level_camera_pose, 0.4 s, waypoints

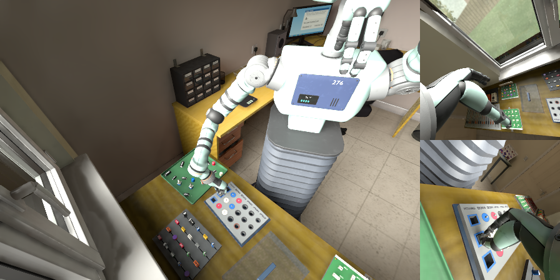R 13 834 485, 1 100 -1, 93 -1 -36, 2, tips 13 27 104, 14 47 105, 6 37 54. L 217 135 328, 0 100 0, 30 0 95, 81, tips 13 10 103, 18 -89 104, 3 -90 105. Base. Camera 875, -3 70 71, 100 5 0
R503709371501600499593499464002t500500500i500500500m500500500 L554534332500600500530500595081t500500500i500500500m500500500 B500500500

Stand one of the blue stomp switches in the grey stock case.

R503709371501600499593499463000t501508497i501492497
